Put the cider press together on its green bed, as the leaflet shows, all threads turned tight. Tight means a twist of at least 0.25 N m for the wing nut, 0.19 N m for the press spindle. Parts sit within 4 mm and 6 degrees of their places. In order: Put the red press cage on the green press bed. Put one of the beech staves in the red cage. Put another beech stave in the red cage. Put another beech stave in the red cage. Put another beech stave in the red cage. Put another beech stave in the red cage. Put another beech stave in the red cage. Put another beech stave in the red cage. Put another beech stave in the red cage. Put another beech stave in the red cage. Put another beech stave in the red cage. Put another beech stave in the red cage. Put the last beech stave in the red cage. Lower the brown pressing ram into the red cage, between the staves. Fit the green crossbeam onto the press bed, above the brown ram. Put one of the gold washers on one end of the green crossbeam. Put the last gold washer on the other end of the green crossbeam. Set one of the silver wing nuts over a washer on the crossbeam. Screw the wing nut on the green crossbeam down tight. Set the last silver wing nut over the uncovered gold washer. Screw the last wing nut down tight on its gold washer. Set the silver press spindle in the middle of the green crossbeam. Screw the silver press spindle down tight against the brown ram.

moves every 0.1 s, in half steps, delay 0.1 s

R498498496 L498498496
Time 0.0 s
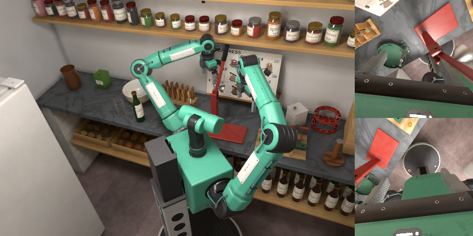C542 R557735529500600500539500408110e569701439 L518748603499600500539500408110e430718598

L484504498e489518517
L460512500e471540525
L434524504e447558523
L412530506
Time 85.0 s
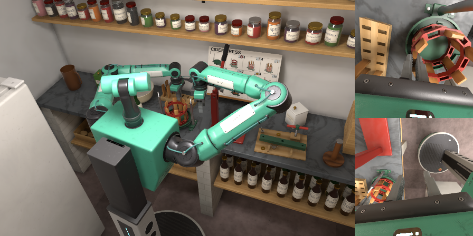C542 R506745539500600500479500402041e574686476 L473798625501600501457502410008e378739622

hold
hold
L498484499500498500500
L498460499500492500500
L498444503500476500500
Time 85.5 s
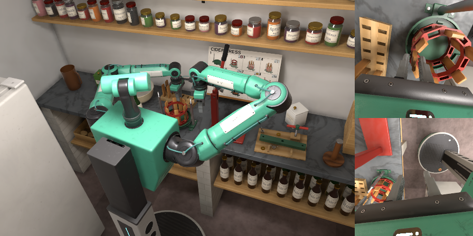C542 R506745539500600500479500402041e574686476 L473797625501600501458501409021e378739622

L496442512501452498500
L492454527500434500510e503476500
L491470548499428502500e503484500
L488486571499428502500e503494500
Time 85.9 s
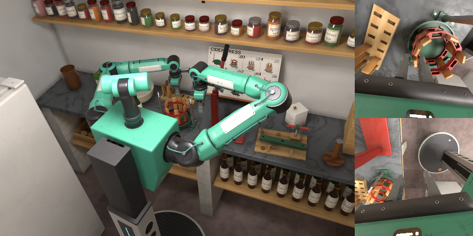C542 R506745539500600500479500402041e574686476 L472786628501600502487502401021e378734622

L483500591497428500500e507502500
L481512604498428499500e510506500
L482522609500428500500e520510500
L486532607502428501500
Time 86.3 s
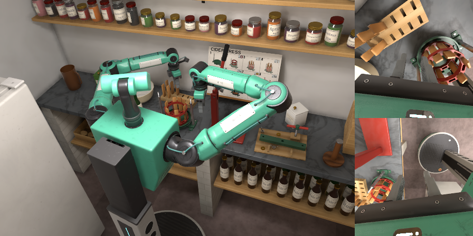C542 R506746539500600500479500402041e574686476 L470786646500600501539500408031e379733622

L491540601502430501500
L494544584502438501500
L498536559503452500500
L499524534503470500500
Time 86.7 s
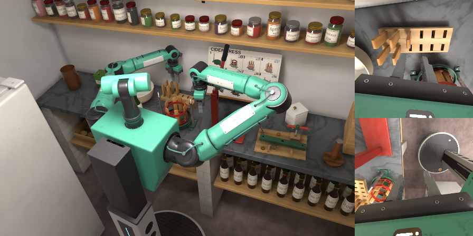C542 R506745539500600500479500402041e574687476 L468793667499600500578501438031e386737622

L500510513503486500500
L500500500
hold
hold
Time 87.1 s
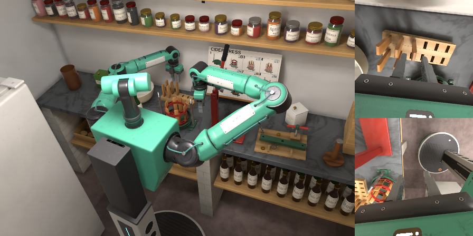C542 R505745539500600500479500402041e574687476 L468797672499600501587501450031e388739622

L500514497
L500528497
L500532497e511514499
L498524499e507506498
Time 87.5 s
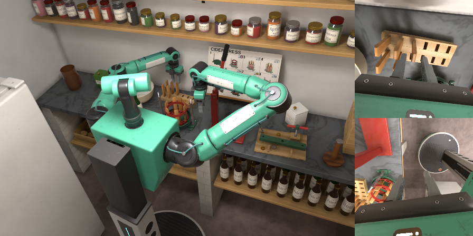C542 R506745539500600500479500402041e574687476 L468800672499600501586501450031e389741622

L498514499
hold
L500496497
L500496497500500500469
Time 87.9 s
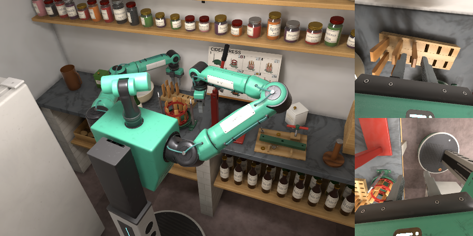C542 R506745539500600500479500402041e574686476 L468804672499600501586501450031e389741621

hold
hold
hold
hold
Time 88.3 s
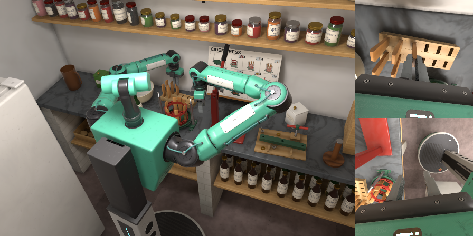C542 R506745539500600500479500402041e574686476 L468803672499600501586501450008e389741621

hold
L498474496
L498450496
L494434485503502500500
L489434469
L477436442504506498500
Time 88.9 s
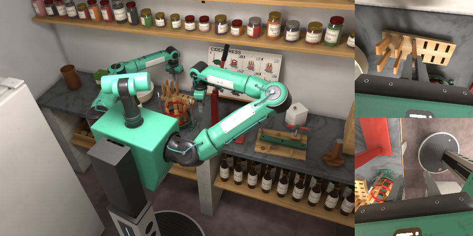C542 R506745539500600500479500402041e574686476 L468796671499600502586502449008e387738622

L469438416502508497500e428472498
L462436398502512497500e425472496
L466432390501516498500e433470492
L472430388500520500500e449470491
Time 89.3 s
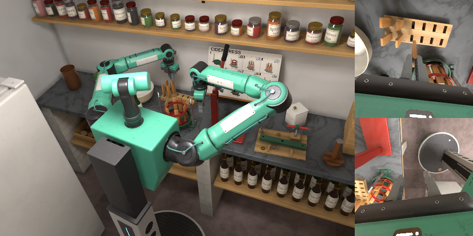C542 R505745539500600500479500402041e574686476 L462783656501600506583502445008e372732621

L480426391499524502500
L489432399496532502500
L497446409494538505500
L502476428494536505500
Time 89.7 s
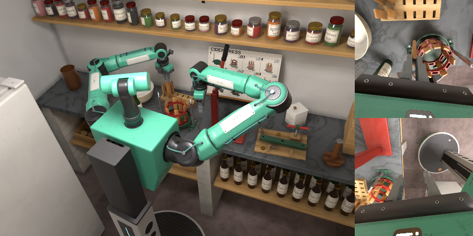C542 R505745539500600500479500402041e574686476 L457768634502600506572502431008e363726620

L505504451494528505500
L503530472
L500538490499504502500
L500528497
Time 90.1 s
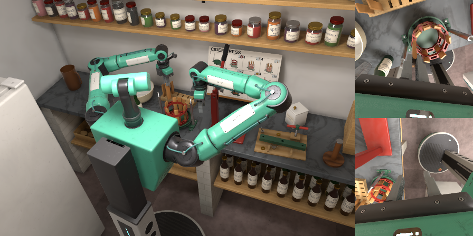C542 R506745539500600500479500402041e574686476 L457768623499600502557502418008e365726620

L498510499
hold
hold
L498508499501500498500e496498499
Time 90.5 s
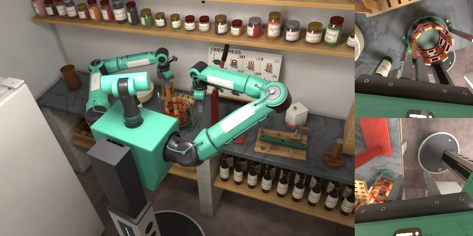C542 R505745539500600500479500402041e574686476 L457772623499600502557502418008e364728620

L498518499
L498522499501500498500
L498526499
L498542499
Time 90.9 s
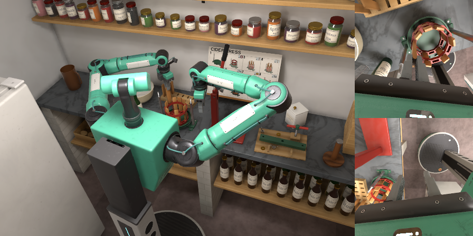C542 R505745539500600500479500402041e574686476 L457775623500600502557502418008e364728620

L498556499
L498564499
L500564500503500500500
L498552499
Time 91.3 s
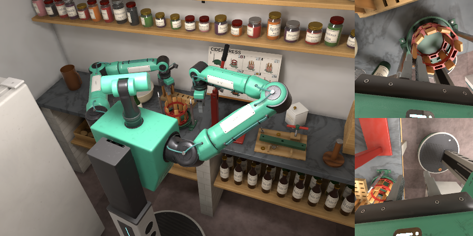C542 R506745539500600500479500402041e574686476 L457786624500600502557502418008e363733620

L498538499
L498530499
L498526499e504506501
L499516502
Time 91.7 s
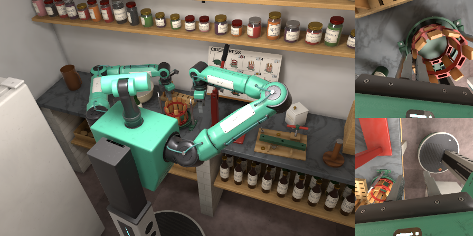C542 R506745539500600500479500402041e574686476 L457795624500600503557502418008e363738620

hold
hold
L498498499
L498498499500498500513
hold
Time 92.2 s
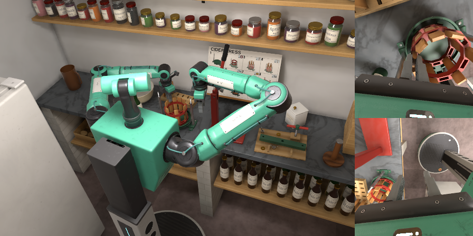C542 R506745539500600500479500402041e574686476 L457798624500600503557502418008e363738620

hold
hold
L500494497
L500476500
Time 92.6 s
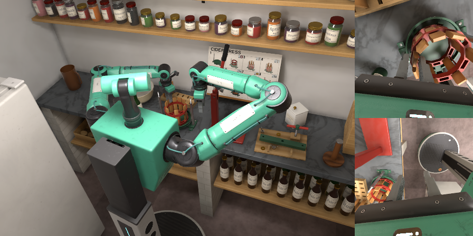C542 R505745539500600500479500402041e574686476 L457798624500600503558502418021e363738620

L498458506500496500500
L495452526500482500500
L491458548500470500510
L488474571499466502500
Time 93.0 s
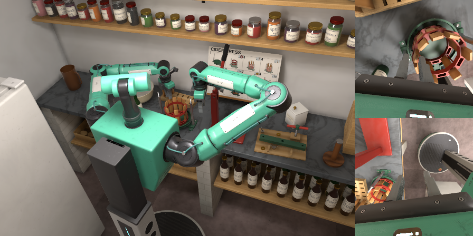C542 R505745539500600500479500402041e574686476 L457791626500600503562502421021e363735620

L487492586499466502500
L489512600499470502500e518506503
L488524607500476500500e525506504
L488532604501480498500
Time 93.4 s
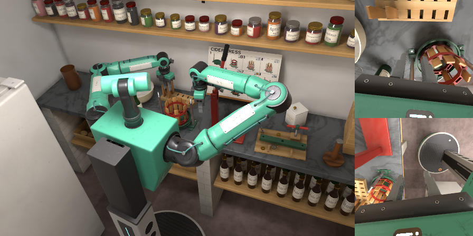C542 R505745539500600500479500402041e574686476 L455789644499600501579502438031e364735620

L489532593503484500500
L494526571503488500500
L496520548
L497508523503498500500
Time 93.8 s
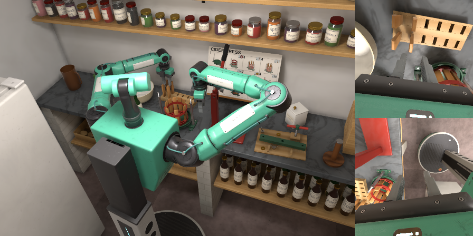C542 R505745539500600500479500402041e574686476 L454795664499600501586501449031e370738621

hold
L500498497
hold
hold
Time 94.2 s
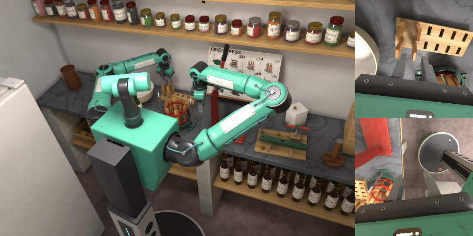C542 R505745539500600500479500402041e574686476 L454797667499600502586502449031e371738621

hold
L500514497
L500530497
L500534497
L498526499
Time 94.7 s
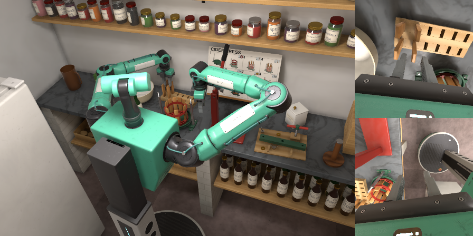C542 R505745539500600500479500402041e574686476 L454800667499600502586502449031e371740621

hold
L498504496
L500498497
L500498497500498500469
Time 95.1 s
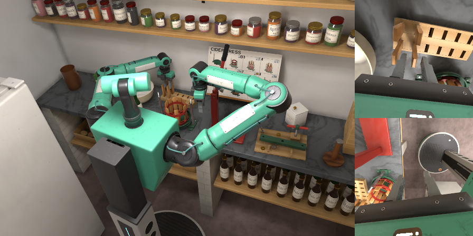C542 R505745539500600500479500402041e574686476 L454804667499600502586502449031e371742621

hold
hold
hold
hold
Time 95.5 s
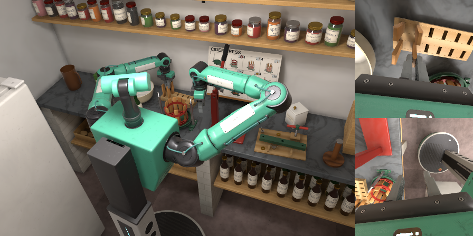C542 R505745539500600500479500402041e574686476 L454804667499600502587502450008e371742621

hold
L500472497e504482501
L499446494
L499428482503498500500
L501426463503496500500
L506420434504490501500
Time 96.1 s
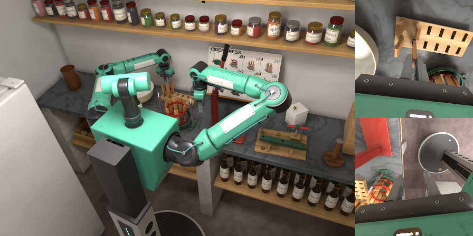C542 R505745539500600500479500402041e574686476 L454795665499600503587502451008e370737621

L509418409506486502500
L519416396506482502500e497458498
L532416393503480500500e511456499
L545418396500478500500
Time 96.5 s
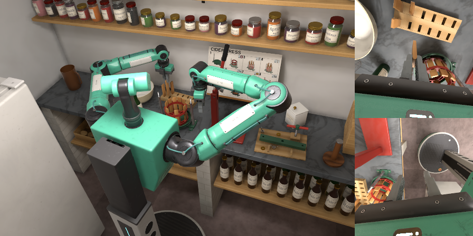C542 R505745539500600500479500402041e574686476 L455779649498600508591505459008e365730620

L555420399498476499500
L567426403495472496500
L573438408494470495500
L570464422492468497500e571474499
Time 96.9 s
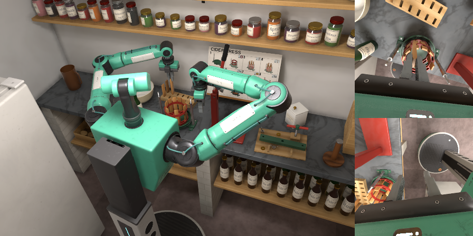C542 R505745539500600500479500402041e574686476 L466763628499600508597503476008e374722620

L563492437492466497500
L552530452494466498500
L539560462496468499500
L519568479498480499500
